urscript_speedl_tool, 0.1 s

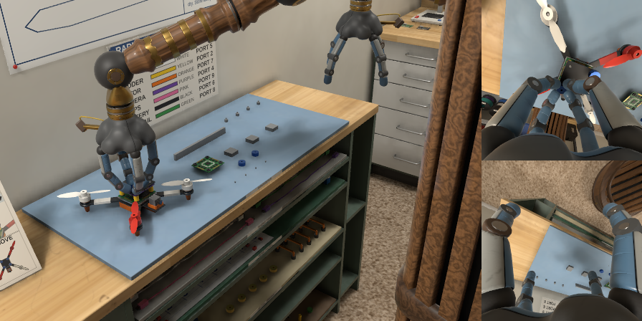R 324 537 1479, 0 100 0, -83 0 -55, 195, tips 0 -110 179, 109 0 179, 0 109 179, -109 0 179. L -276 643 1042, 1 100 1, -49 0 87, 15, tips 0 17 178, 16 0 179, 0 -18 179, -18 1 179. Base. Camera 1598, -2 49 87, 100 3 0

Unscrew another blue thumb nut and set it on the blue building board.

speedl(in_tool([0.000, 0.000, 0.000, 0.00, 0.00, 0.00]), a=5) # right
rq_move(0) # right
set_thumb([0.000, 0.000, 0.000]) # right
set_index([0.000, 0.000, 0.000]) # right
set_middle([0.000, 0.000, 0.000]) # right
set_ring([0.000, 0.000, 0.000]) # right
speedl(in_tool([0.002, 0.000, 0.004, 0.03, 0.01, -2.00]), a=5) # left
rq_move(254) # left
set_thumb([0.000, 0.000, 0.000]) # left
set_index([0.000, 0.000, 0.000]) # left
set_middle([0.000, 0.000, 0.000]) # left
set_ring([0.000, 0.000, 0.000]) # left
set_base([0.000, 0.000, 0.00])
